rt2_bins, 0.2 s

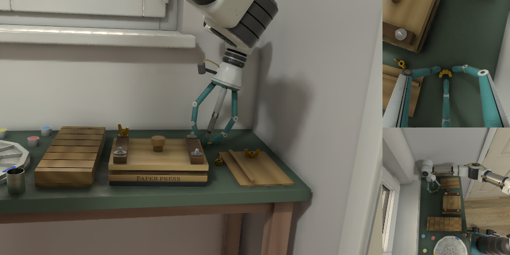R 601 -399 18, -14 27 -95, 99 -3 -16, 35, tips 0 -24 200, 21 12 200, -20 12 199. Base. Camera -451 -380 380, 95 2 -30, 4 -100 5

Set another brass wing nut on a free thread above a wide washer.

0 128 128 128 131 130 128 203 128 128 128 128 128 128 128 128 128 128 128 128
